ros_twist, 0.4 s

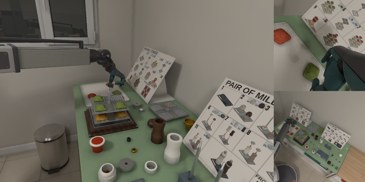R 675 571 46, -7 -10 -99, 83 55 -11, 26, tips 16 17 107, 17 79 105, 6 36 87, -9 31 79, -18 32 70. Base. Camera 744 -415 452, 6 92 -40, 100 -4 4

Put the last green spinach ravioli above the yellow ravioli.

twist: {linear: {x: 0.000, y: 0.003, z: -0.018}, angular: {x: 0.00, y: 0.01, z: 0.01}}
gripper: {position: 0.026}
thumb: {thumb_x: 0.000, thumb_y: 0.000, thumb_z: 0.000}
index: {index_x: 0.000, index_y: 0.000, index_z: 0.000}
middle: {middle_x: 0.000, middle_y: 0.000, middle_z: 0.000}
ring: {ring_x: 0.000, ring_y: 0.000, ring_z: 0.000}
little: {little_x: 0.000, little_y: 0.000, little_z: 0.000}
cmd_vel: {linear: {x: 0.000, y: 0.000}, angular: {z: 0.000}}
